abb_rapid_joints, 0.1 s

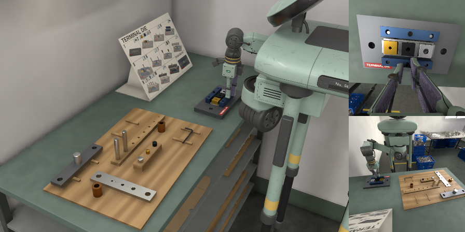R joints 118 101 -69 133 -68 97 14, 440 -247 916, 1 0 -100, 8 -100 0, 16. Torso joints 605. Base. Camera -77 1091 1707, 43 -72 -54, -86 -51 1
MoveAbsJ [117.9,100.7,-69.4,132.6,-68.3,97.0,13.7], vmax, fine, tool0;
g_MoveTo 16.1;
Set_torso [605.1];
Set_base [0.0,0.0,0.0];

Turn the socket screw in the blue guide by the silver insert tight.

MoveAbsJ [117.6,99.7,-69.3,132.0,-68.7,98.0,-16.5], vmax, fine, tool0;
Set_base [-0.1,0.0,0.0];
